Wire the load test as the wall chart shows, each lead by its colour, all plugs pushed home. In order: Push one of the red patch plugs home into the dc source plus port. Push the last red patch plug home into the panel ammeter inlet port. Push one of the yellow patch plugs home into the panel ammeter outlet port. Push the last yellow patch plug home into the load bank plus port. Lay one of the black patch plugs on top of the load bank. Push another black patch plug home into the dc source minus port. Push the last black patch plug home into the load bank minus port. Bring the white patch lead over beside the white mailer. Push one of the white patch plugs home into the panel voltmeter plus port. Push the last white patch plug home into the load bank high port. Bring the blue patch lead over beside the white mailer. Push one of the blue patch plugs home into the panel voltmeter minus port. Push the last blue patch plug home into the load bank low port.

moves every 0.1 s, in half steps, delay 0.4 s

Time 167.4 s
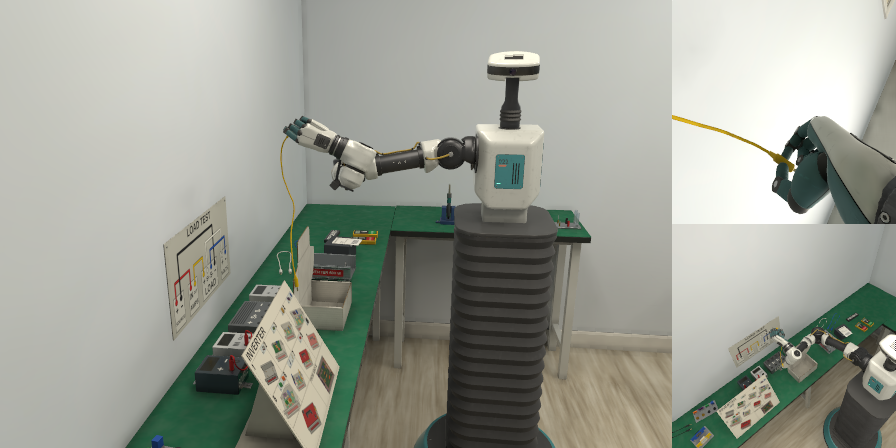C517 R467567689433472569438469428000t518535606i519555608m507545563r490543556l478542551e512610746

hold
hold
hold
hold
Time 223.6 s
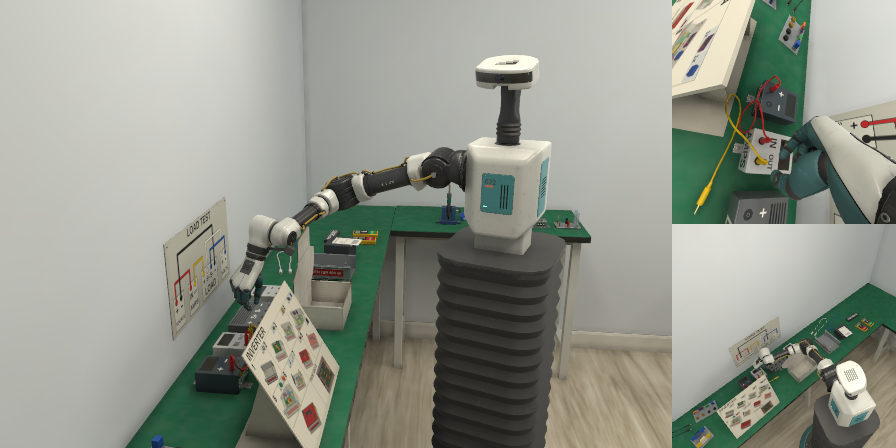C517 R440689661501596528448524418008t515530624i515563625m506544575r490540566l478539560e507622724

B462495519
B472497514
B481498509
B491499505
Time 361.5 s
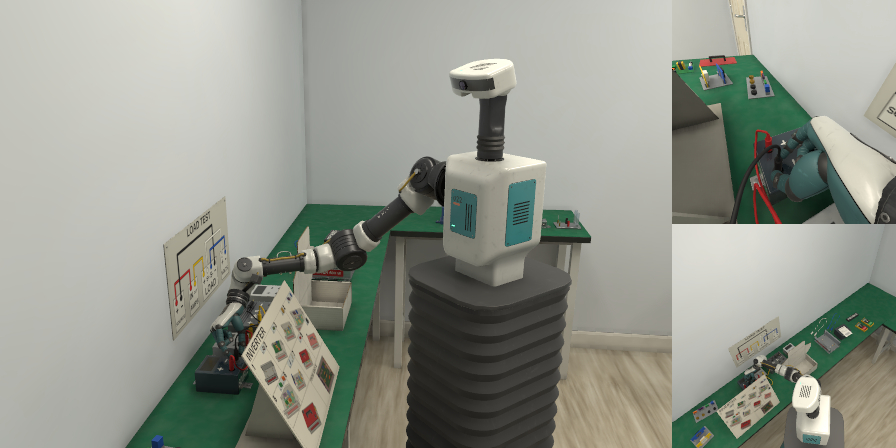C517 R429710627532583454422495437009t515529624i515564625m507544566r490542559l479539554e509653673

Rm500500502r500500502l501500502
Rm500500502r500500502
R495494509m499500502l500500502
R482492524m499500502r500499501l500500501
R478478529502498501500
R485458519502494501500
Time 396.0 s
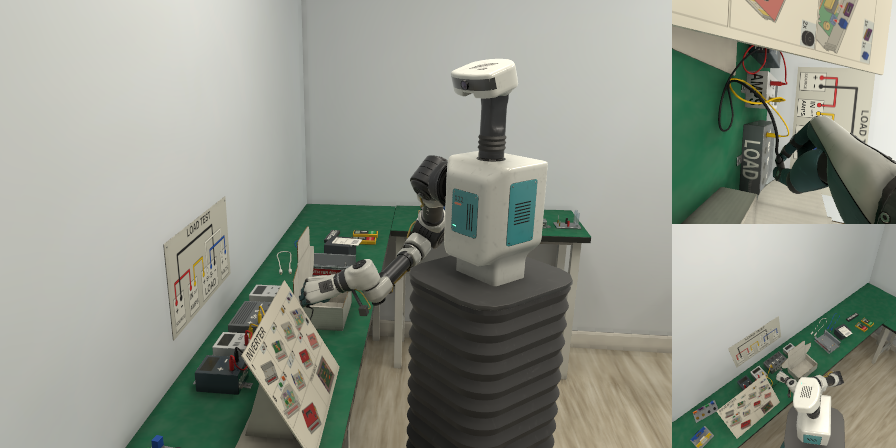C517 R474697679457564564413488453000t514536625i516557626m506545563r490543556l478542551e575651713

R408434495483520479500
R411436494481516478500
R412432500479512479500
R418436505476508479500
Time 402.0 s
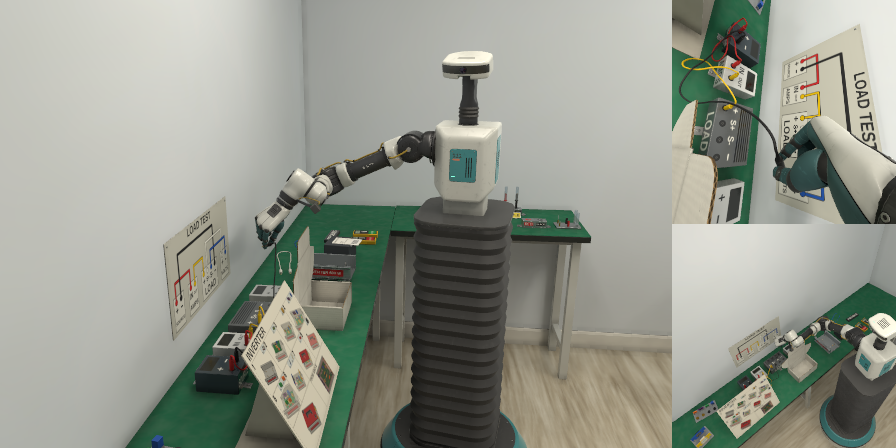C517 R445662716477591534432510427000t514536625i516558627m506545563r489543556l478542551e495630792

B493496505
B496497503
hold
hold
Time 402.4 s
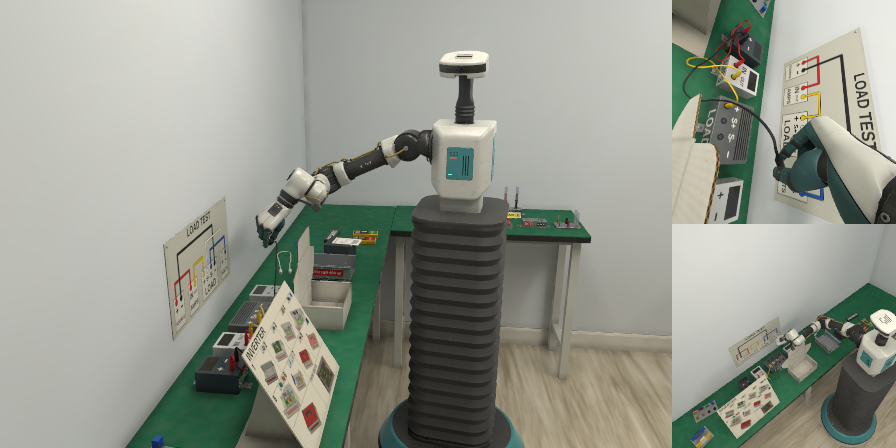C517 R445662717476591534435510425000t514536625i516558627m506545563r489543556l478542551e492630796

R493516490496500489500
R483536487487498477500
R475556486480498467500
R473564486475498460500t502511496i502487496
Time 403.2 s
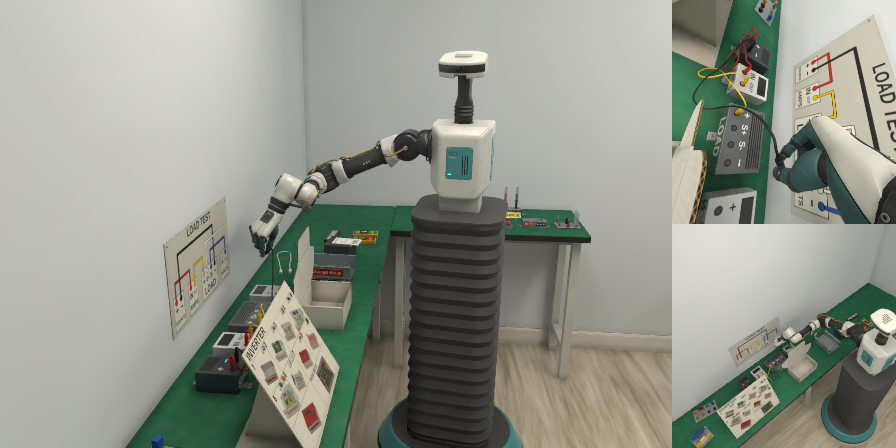C517 R443669715488596527438514423000t514536625i516558627m506545563r489543556l478542551e490628798

R495558516461506465500t503520492i504480492
R499558522460508467500t503520493
R500556530460512470500t502517494i502481493
R502552534462514471500t505514495i498483493
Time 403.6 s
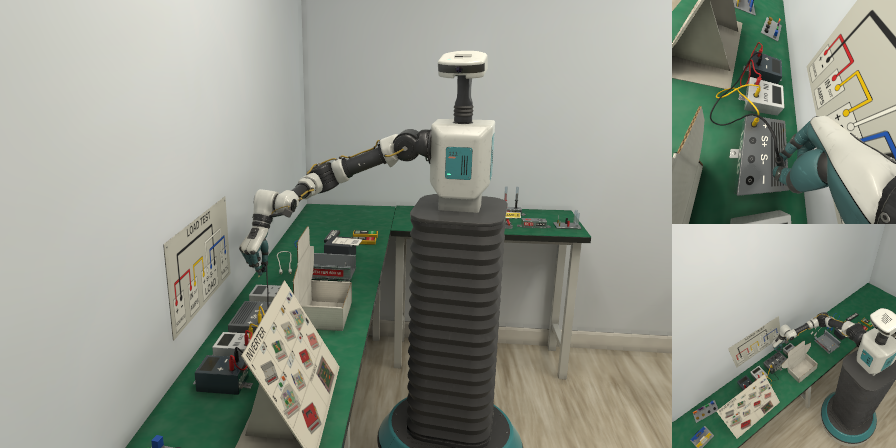C517 R439685714520598502442514419000t514536625i516557626m506545563r489543556l478542551e490627798

R503540535468514476500t507511497i498484494
R505528529475512480500t509510497i501486495l500500499
R505512516483506489500t508509498i501488496
Rt506510497i501489496
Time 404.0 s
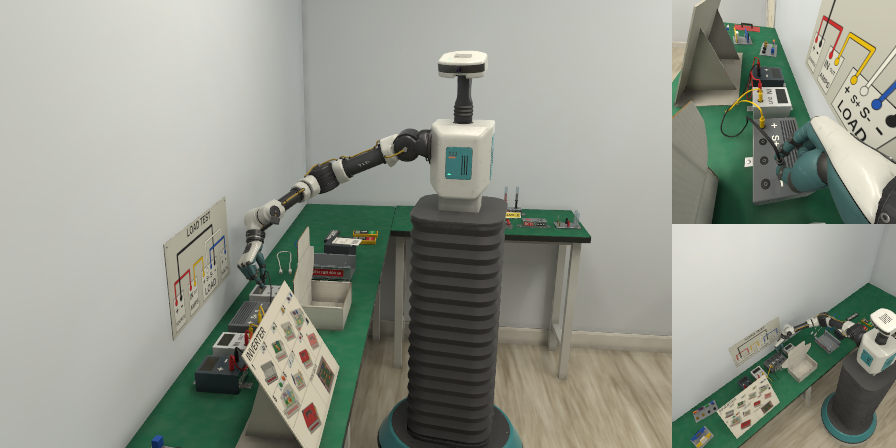C517 R439698718541588475439505421000t510540623i519557627m506545563r489543556l478542551e491628800

Rt503510497m500500501l501500501
R506496499t500511497i501490497
Rr500500501
R510498497
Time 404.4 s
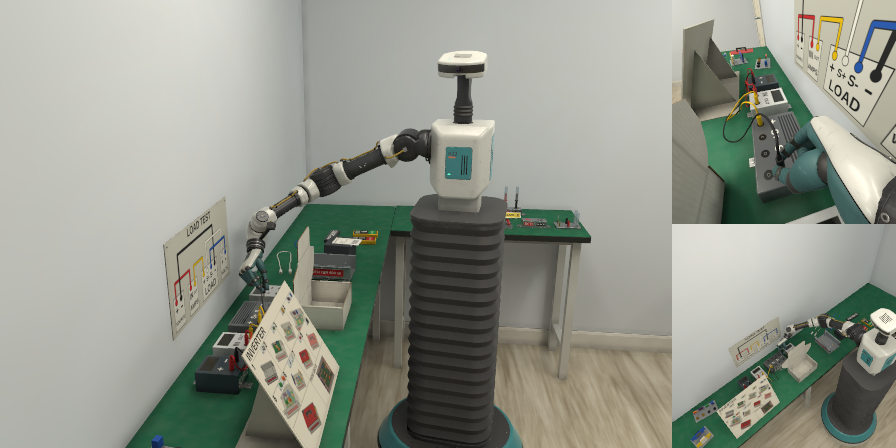C517 R439703722548577458434500424000t516536625i516558627m506545562r489543556l478542550e492631800

R516500492497500500500
R521504486496500499500
R522508484493500500500
R521512486
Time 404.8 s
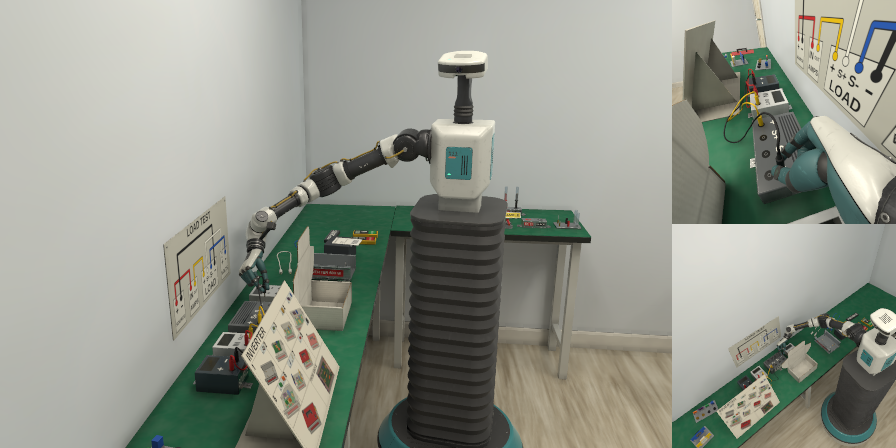C517 R439703722548577458435500424000t516536625i516558627m506545563r490543557l478542551e492631800

R519516489496500499500
R512512491497500500500
Rt499510496i502488496
hold
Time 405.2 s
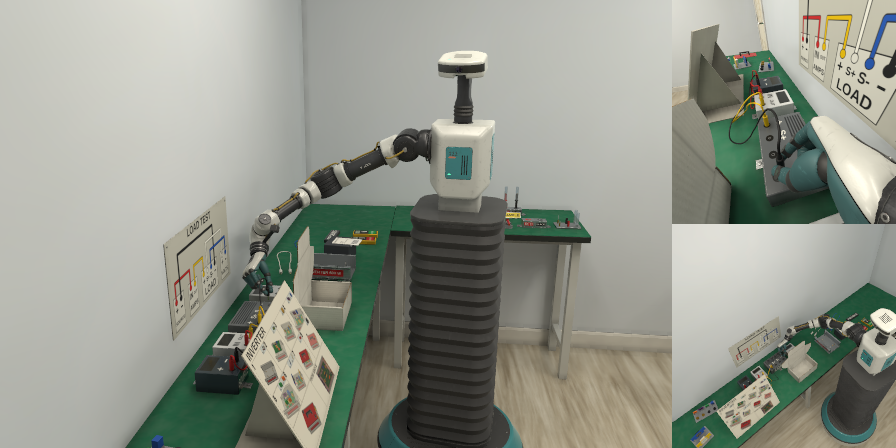C517 R443705719548576456435497424000t516536625i516558627m506545563r490543557l478542551e493633801

hold
hold
hold
hold
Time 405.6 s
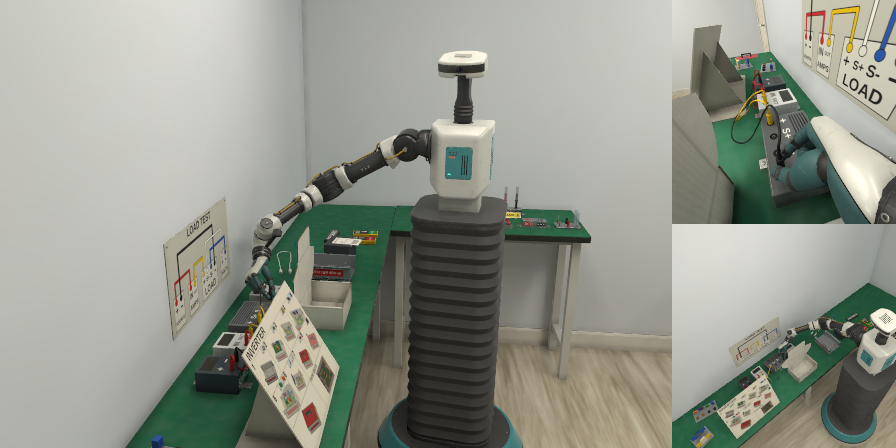C517 R444707718548575455435496424000t515536625i516557626m506545563r490543557l478542551e494636800

R504494501
R505494504
hold
hold
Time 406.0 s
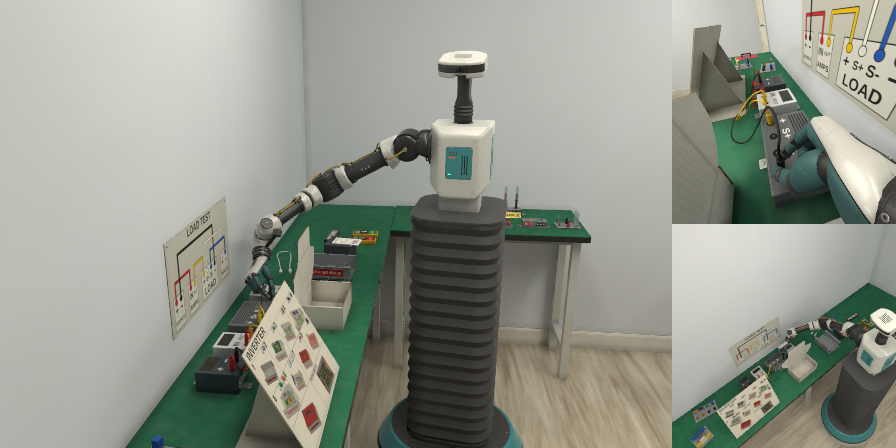C517 R444707718548575455435496424000t515536625i516557626m506545563r490543557l478542551e494636800

hold
R502496497
R504496495t500512497r500500499
R504498495
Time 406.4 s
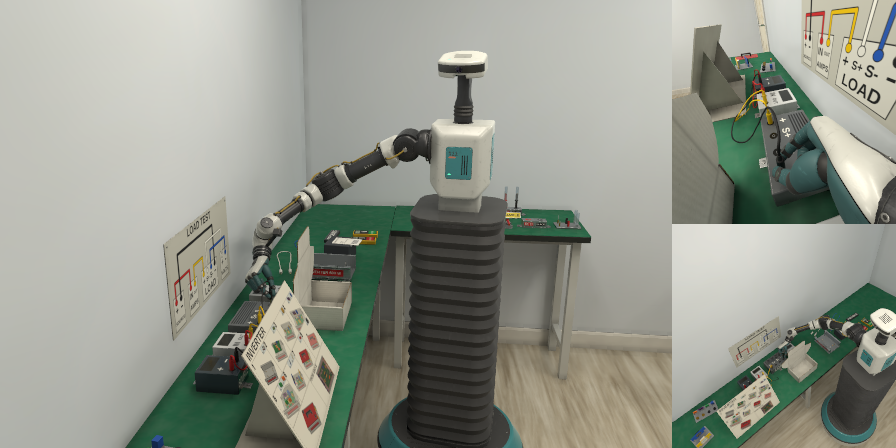C517 R445707719548575455435496424000t515536625i516557626m506545563r490543557l478542551e494635800

R502500497
R503500500
R503500500
R503502500
R503502500
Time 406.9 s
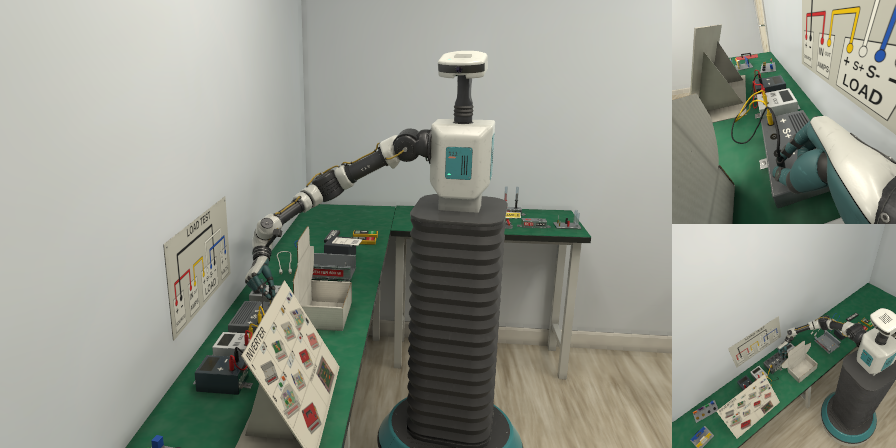C517 R445707718548575455435496424000t514536625i516557626m506545563r490543556l478542551e494635800

R503502500
hold
R503502500
R503502500
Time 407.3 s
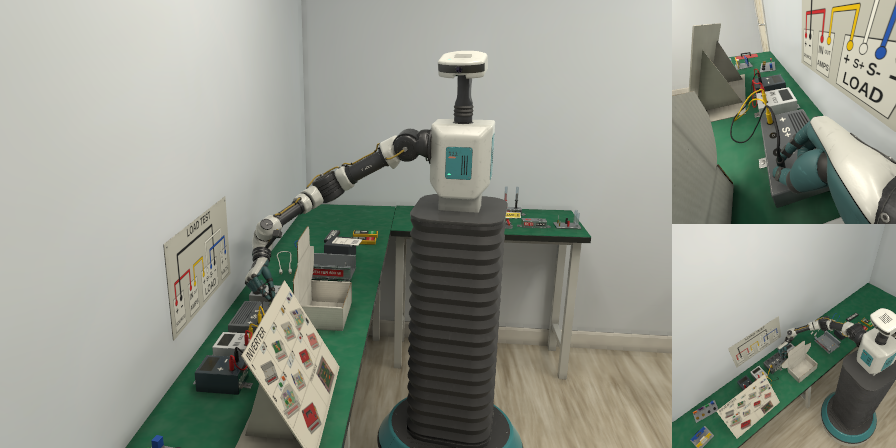C517 R444708718548575455435496424000t514536625i516557626m506545563r490543556l478542551e495636799

R504502498
R503496500t500515495i503486495m500500499
Ri502486495
Rl500500499
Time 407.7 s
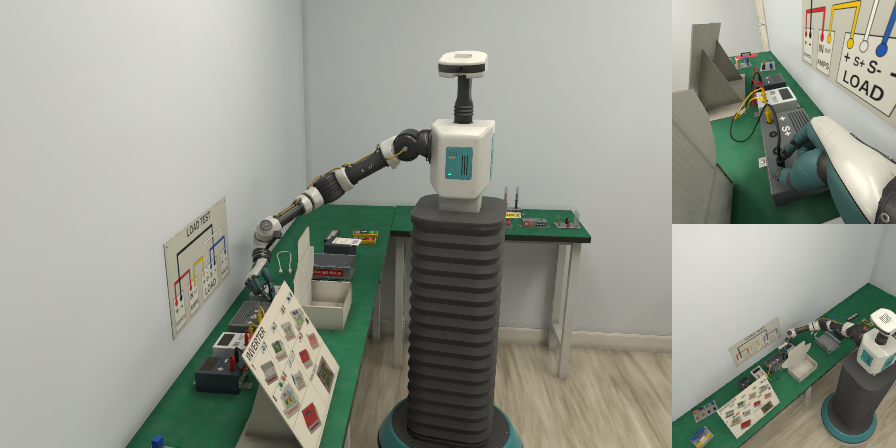C517 R444709718548575455435496424000t515536625i516557626m506545563r490543556l478542551e495637798

hold
hold
hold
R503498500t499512496i502489497
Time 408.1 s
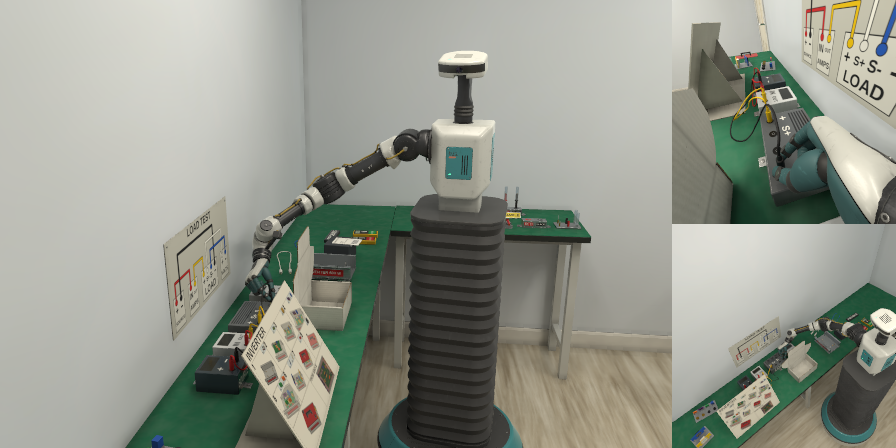C517 R444709718548575455435496424000t515536625i516557626m506545563r490543556l478542551e495637798

R503500500
R504502498i502488496
R504504498501500498500t499514496i502485495
R504506498t500516495i503483494
R503506500t500518493i503482493
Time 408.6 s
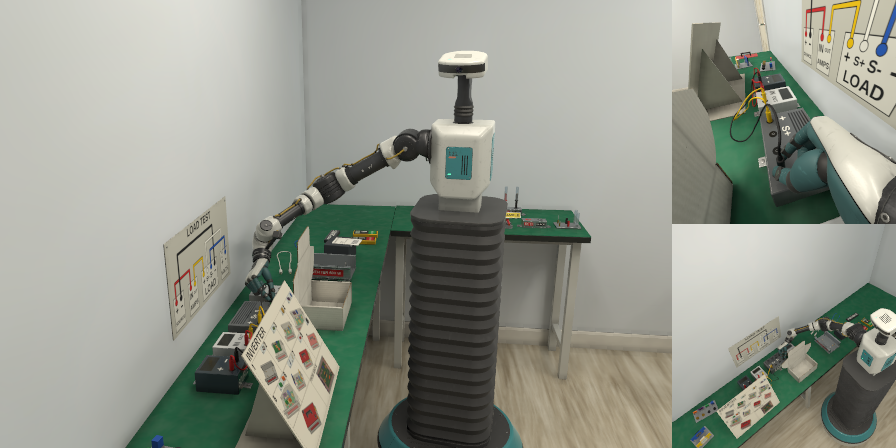C517 R444709718548575455435496424000t515536625i516557626m506545563r490543556l478542551e495637798

R504506501t500519492i503480492
Rt499521492i503479491
hold
Rt499520492
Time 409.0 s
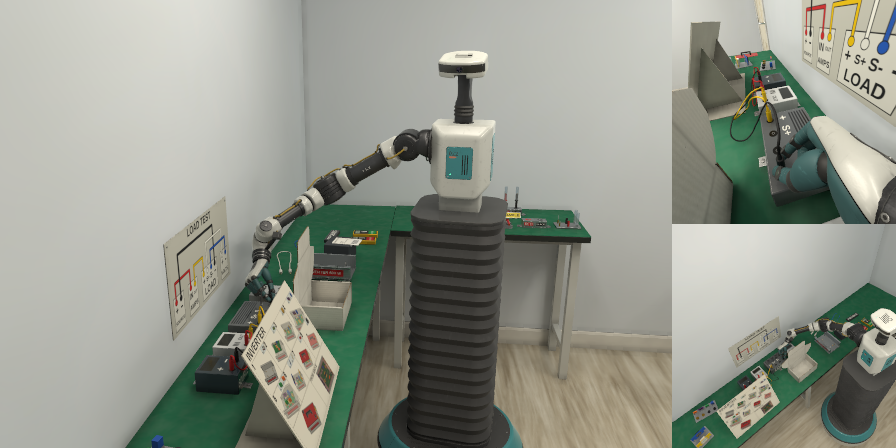C517 R444710718549575455435497424000t515537625i516557627m506545562r490543556l478542551e495638797

hold
hold
R506500499
R506496499
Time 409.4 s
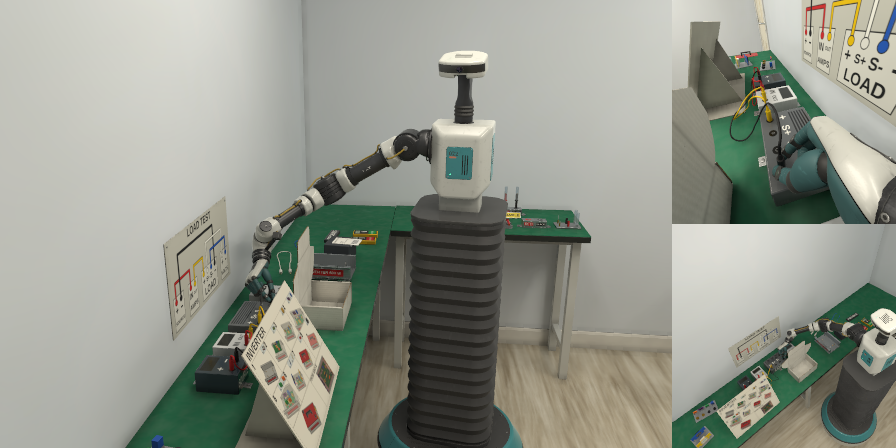C517 R444710718549575455435497424000t515537625i516556626m506545562r490543556l478542551e495638797

R503492500
R503490500
hold
Rt500515495i502485494
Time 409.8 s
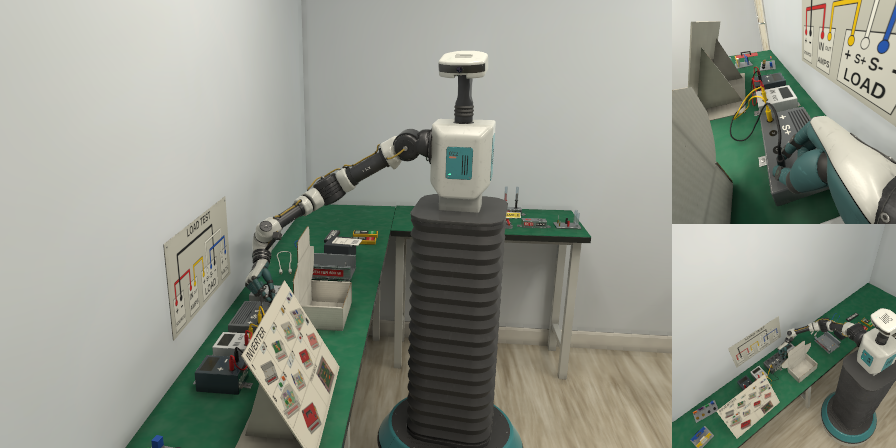C517 R445710718549575455435497424000t514537624i516556626m506545562r490543556l478542551e495638797

Rt500510497i501490497
hold
Rt501511497
Ri502489496
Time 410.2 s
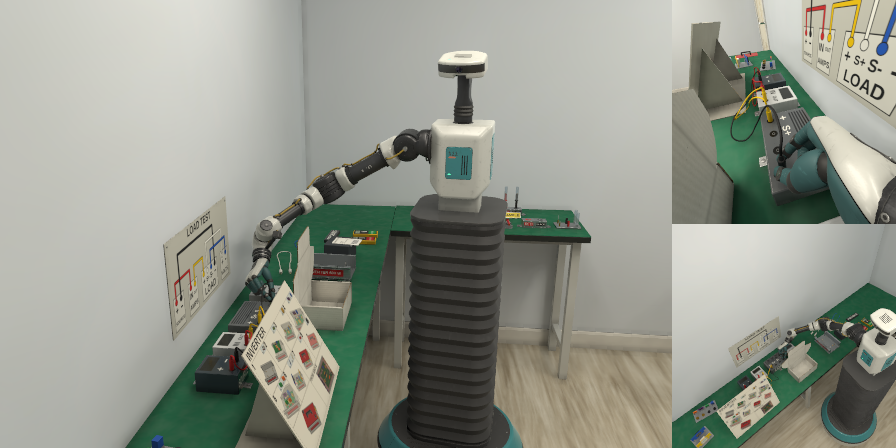C517 R445709718549575455435497424000t513537624i516556626m506545562r490543556l478542551e495637799

R501498498
R501500498503500500500
R504502498
R504504498t501513496i502487496
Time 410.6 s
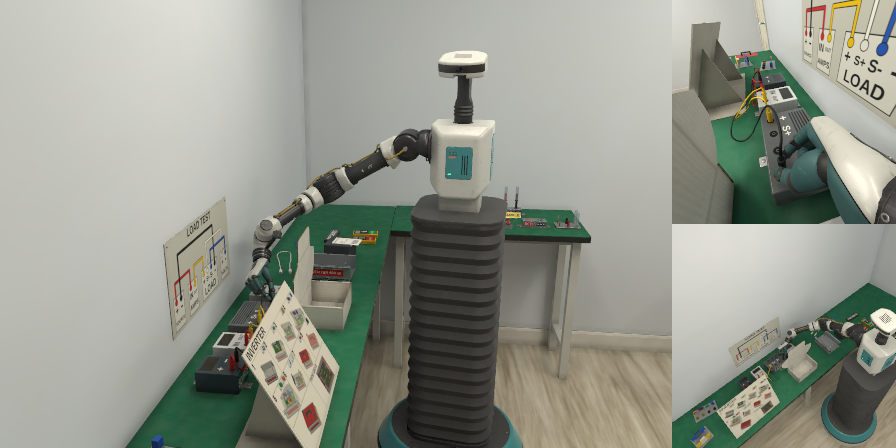C517 R445709718549575455435497424000t513537625i516557626m506545562r490543556l478542551e495637799

R504506498t500515495i502486495
Rt501517494i503484494
R504504501501500498500t500519493i503482493
Rt501520492i503480492
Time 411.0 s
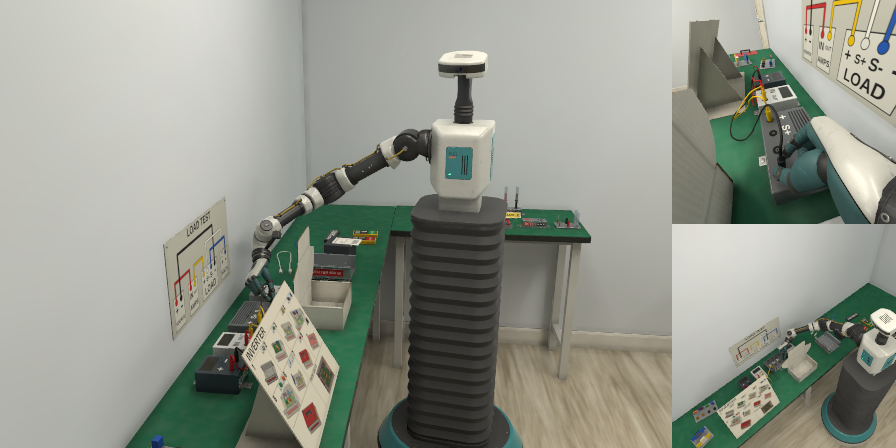C517 R445709718549575456435498424000t514536625i516557626m506545562r490543556l478542551e495638798

Rt500521492
hold
Rt501520492i504479491
hold
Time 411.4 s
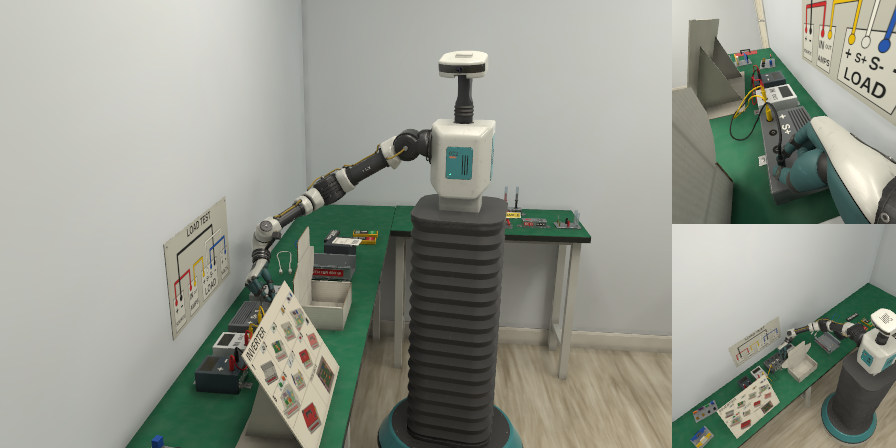C517 R444710718549575456435498424000t515537625i517557626m506545562r490543556l478542551e495638797

hold
R506504499
R506508499
R506510499504500498500
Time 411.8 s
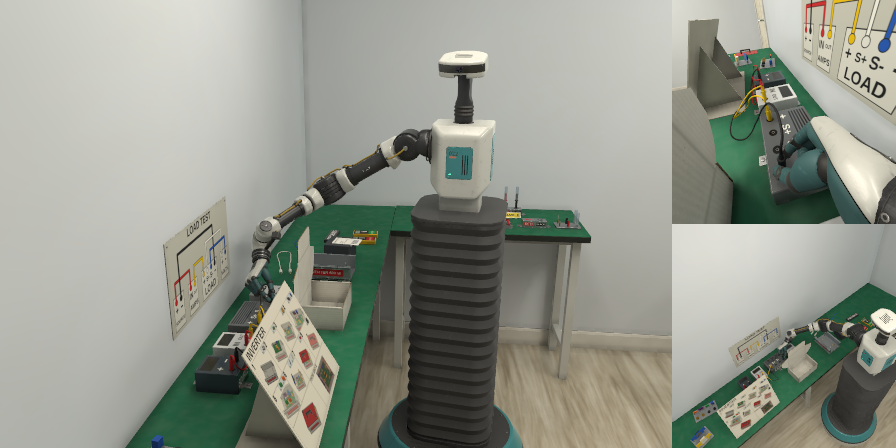C517 R444710718550575456435499424000t514537624i516556626m506545562r490543556l478542551e495638797

R504510501
hold
hold
hold
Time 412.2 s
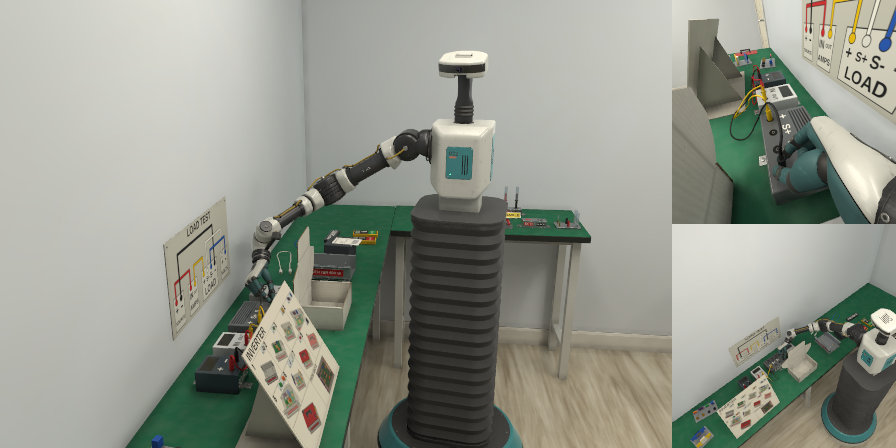C517 R445710718550575456435499424000t514537624i516556626m506545562r490543556l478542551e495639797

R504504498
R504506498501500498500
R506508499
R504508501
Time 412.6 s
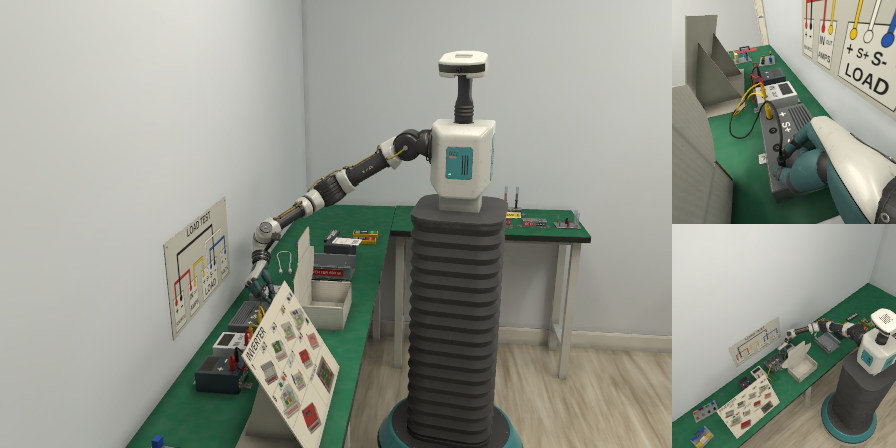C517 R445711718550575457435500424000t514537624i516556626m506545562r490543556l478542551e496639796

R504508501503500500500
hold
hold
R503500500
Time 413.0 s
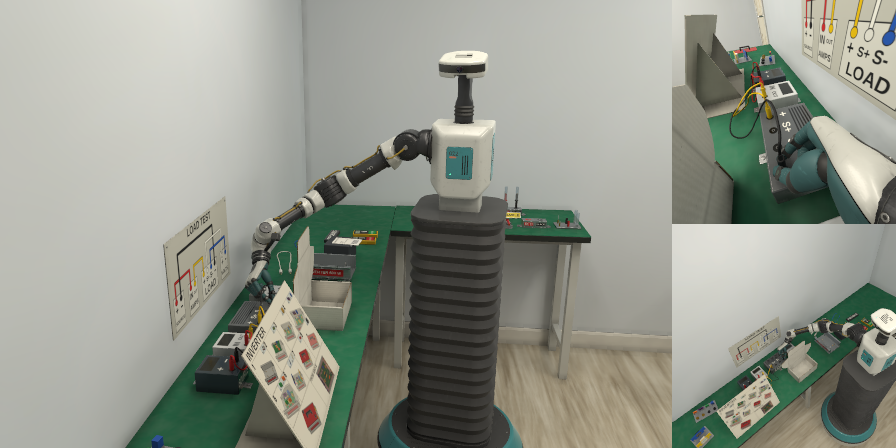C517 R445711718551575457435501424000t515537624i516556626m506545562r490543556l478542551e496640795

R503496500t500516495i502485495
R504496498t500505499i501495499
R504496498t501499500i500501500
Rt501497500i500503500
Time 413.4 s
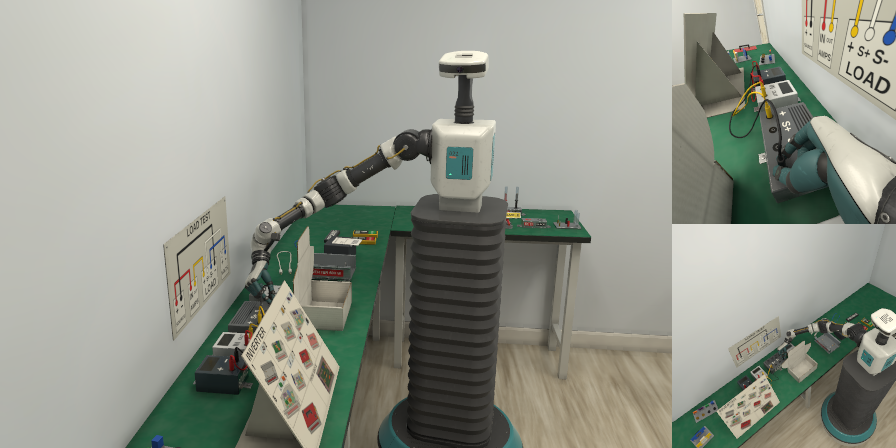C517 R445711718551575458435502424000t515537624i516556626m506545562r490543556l478542551e496640795

Rt500496499i499505499
Rt500493499i499507499m500499505r500498503l500499504
Rt500496499m500499504r500497504l500499503
Rt500498500i499503500m500499507r500500505l501498505
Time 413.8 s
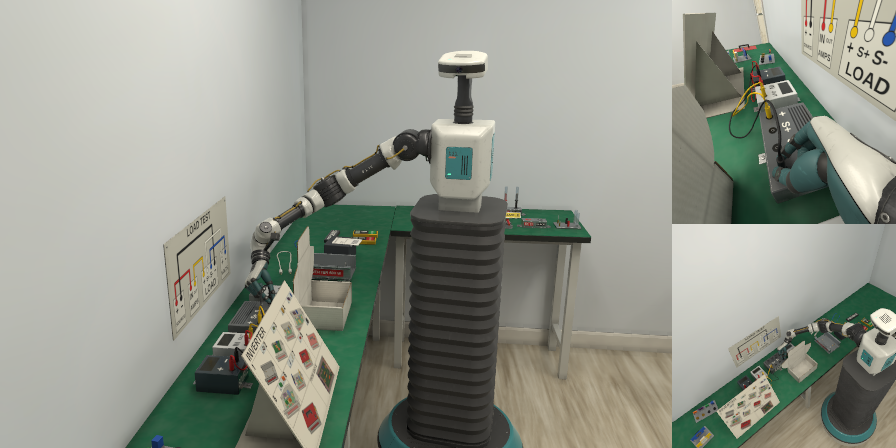C517 R444711718551575458435502424001t515535625i516558626m506545562r490543556l478542551e496639796

Ri499500500m500500503r500500503l500500503
Ri500499500m500500502r500500502l500501503
Ri500499500m500500502r500500502l500500502
Rr500500502
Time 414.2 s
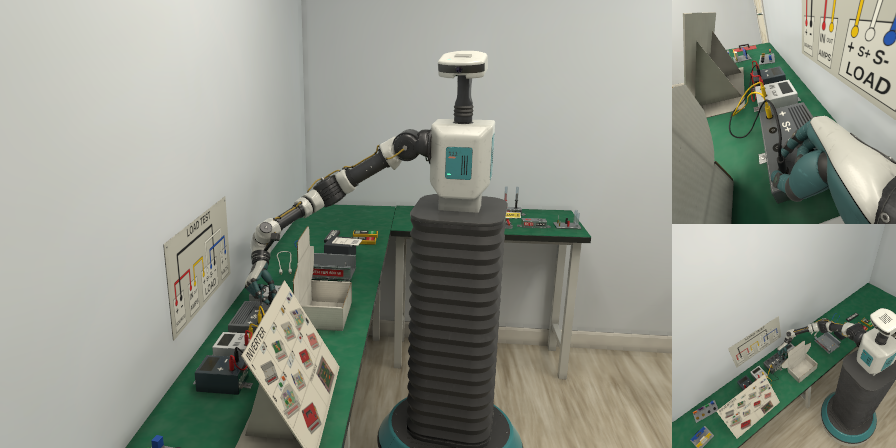C517 R445711718551575458435502424010t515529624i516564625m506544566r490541559l478541554e496639796

Rm500500502r500500502
Rm500500502r500500502l501500501
R503486500502498501500m500500502r500500502
R507470498502494504500m500500502
R511460496504490508500m500500502r500499501l500499501
R515460494505486509500
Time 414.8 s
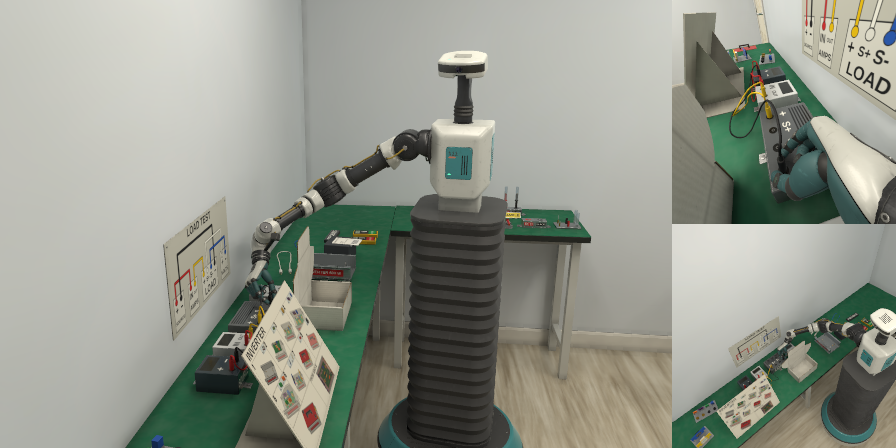C517 R445711718551575458435502424009t515529624i515564626m507544571r490541564l478540558e496639796

R518468493505484509500
R519476495504484511500
R519484495504484511500l501500500
R519490495505484509500
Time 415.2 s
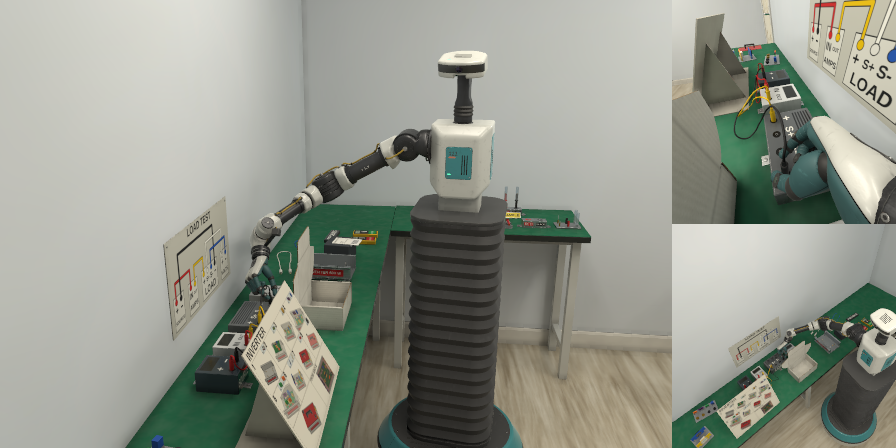C517 R446706717550578462439501421009t515529624i515564626m507544574r490540566l478539559e494636798

R521498496505484509500
R522504497504484511500
R521512499504486508500
R517520498504492505500
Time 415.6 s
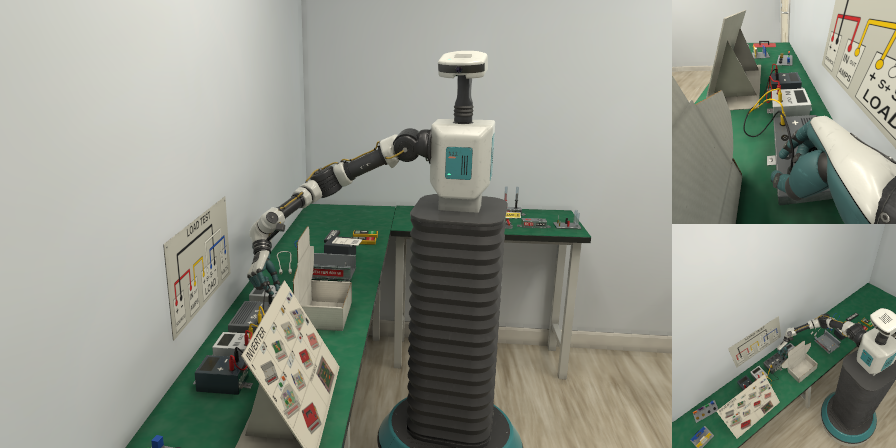C517 R449703717549582471448500415009t515529624i515564626m507544574r490540566l479539559e493632801

R510520500m499500501
R504512501
R502504501500500500500
hold
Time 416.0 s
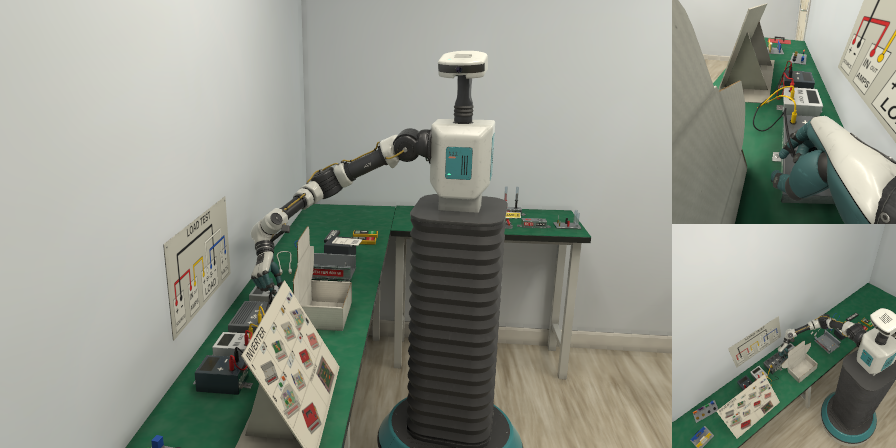C517 R452705716546586478457500410009t515529624i515564626m507544574r490540566l479539559e493633801

Rm500500502
hold
R503504500
R503508500
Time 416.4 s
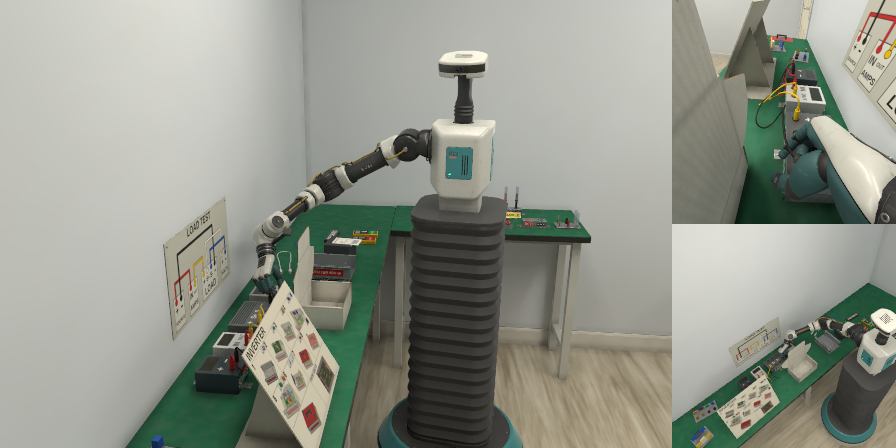C517 R453707716545587479458500409009t515529624i515564626m506543573r490540566l479539559e494636800

R502512501m500501502
R502512501
R502514501
R502516501r500500501
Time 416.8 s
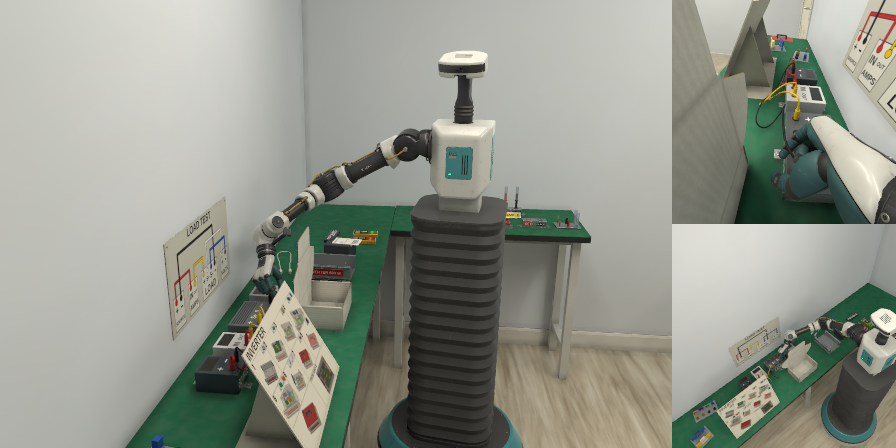C517 R453707716545587479458500409009t515529624i515564626m506543574r490540566l479539559e494636800

R504518501
R504520501m500501503
R504522501
R504524501
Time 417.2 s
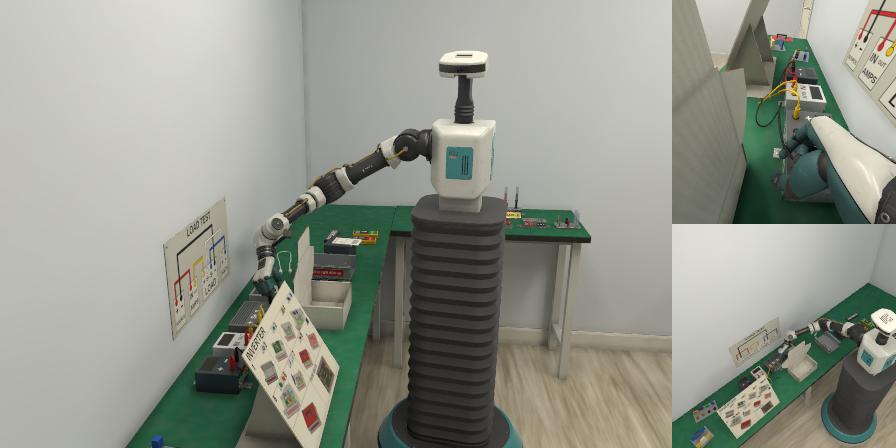C517 R453709716545587479458499409009t515529624i515564626m506543574r490540565l479539559e495638798

R504526501r500500502
R503528502m499502505
R504526501501500496500
R504530501
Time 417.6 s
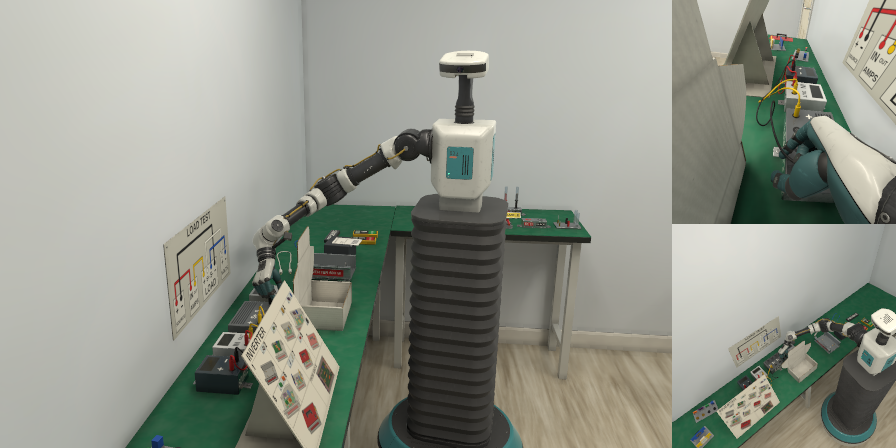C517 R453710716544587478458499409009t515529624i515564626m507543573r490540565l479539559e496639797

R504534501
R498500496500500500500m499502506r500500504
Rm499503506
Rm500503506r500500504
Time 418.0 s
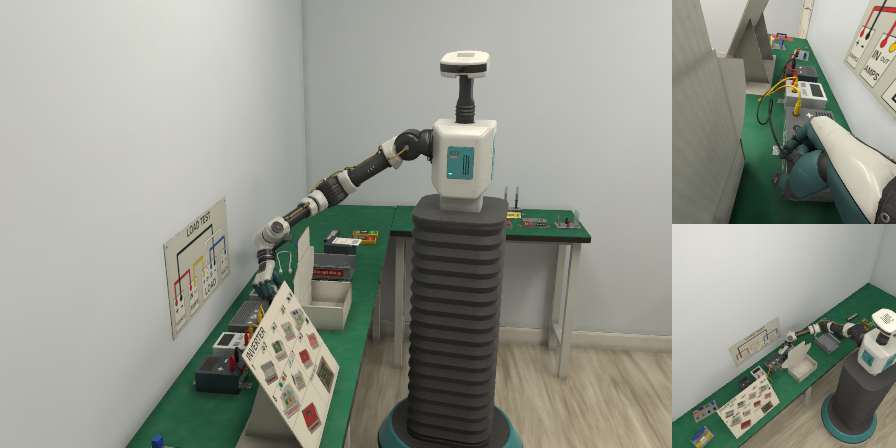C517 R452712716543588478458498409008t515529624i515564626m506543573r490540564l479539559e497641796

hold
Rr500501503
Rm499503504
R500504497m499503503
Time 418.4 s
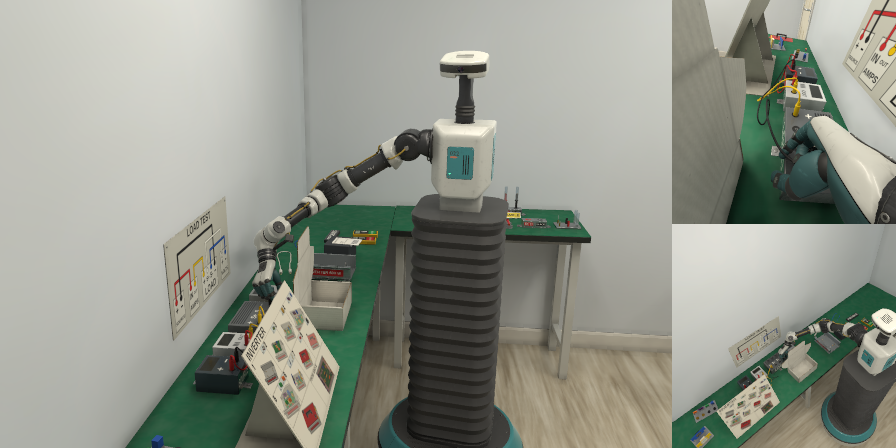C517 R452712716541589478458497409008t515529624i515564626m506542574r490539566l479539559e497640797

R496486499r499501502
R488462503
R475444509m500503502r499501500
R465436516
R471440515500498503500m500500499r500500498
